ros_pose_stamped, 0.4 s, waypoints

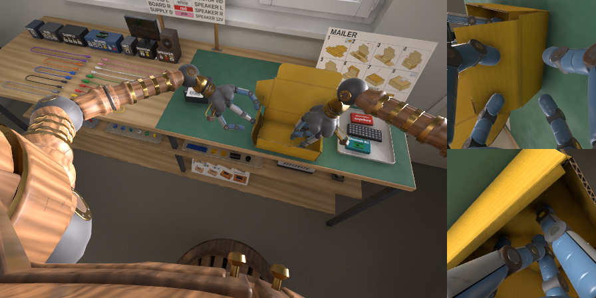R 675 -171 793, 0 21 -98, -1 98 21, 0, tips 0 29 159, 36 5 191, -1 37 190, -39 3 189. L 676 72 854, -1 -84 -55, -70 40 -59, 79, tips 0 49 179, 49 0 179, 0 -49 179, -49 0 178. Base. Camera 100 19 1542, 50 14 -86, 26 -97 0
right_pose: {position: {x: 0.6750, y: -0.1706, z: 0.7926}, orientation: {x: 0.006, y: -0.994, z: -0.107, w: 0.002}}
right_gripper: {position: 0.0000}
right_thumb: {thumb_x: 0.0000, thumb_y: 0.0290, thumb_z: 0.1592}
right_index: {index_x: 0.0357, index_y: 0.0050, index_z: 0.1907}
right_middle: {middle_x: -0.0011, middle_y: 0.0372, middle_z: 0.1903}
right_ring: {ring_x: -0.0393, ring_y: 0.0028, ring_z: 0.1885}
left_pose: {position: {x: 0.6756, y: 0.0718, z: 0.8537}, orientation: {x: 0.330, y: -0.815, z: 0.439, w: 0.184}}
left_gripper: {position: 0.0791}
left_thumb: {thumb_x: 0.0000, thumb_y: 0.0494, thumb_z: 0.1790}
left_index: {index_x: 0.0493, index_y: 0.0000, index_z: 0.1790}
left_middle: {middle_x: 0.0001, middle_y: -0.0493, middle_z: 0.1791}
left_ring: {ring_x: -0.0492, ring_y: -0.0001, ring_z: 0.1785}
base: {forward: 0.0000, left: 0.0000, turn_left: 0.000}

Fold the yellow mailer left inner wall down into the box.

right_pose: {position: {x: 0.6739, y: -0.1691, z: 0.7814}, orientation: {x: 0.004, y: -0.994, z: -0.107, w: 0.000}}
right_thumb: {thumb_x: 0.0000, thumb_y: 0.0298, thumb_z: 0.1584}
right_index: {index_x: 0.0338, index_y: 0.0056, index_z: 0.1898}
right_middle: {middle_x: -0.0011, middle_y: 0.0347, middle_z: 0.1899}
right_ring: {ring_x: -0.0427, ring_y: 0.0016, ring_z: 0.1912}
left_pose: {position: {x: 0.6759, y: 0.0164, z: 0.8501}, orientation: {x: 0.341, y: -0.832, z: 0.403, w: 0.168}}
left_gripper: {position: 0.0792}
left_index: {index_x: 0.0495, index_y: -0.0001, index_z: 0.1791}
left_middle: {middle_x: 0.0001, middle_y: -0.0493, middle_z: 0.1792}
left_ring: {ring_x: -0.0493, ring_y: 0.0000, ring_z: 0.1784}
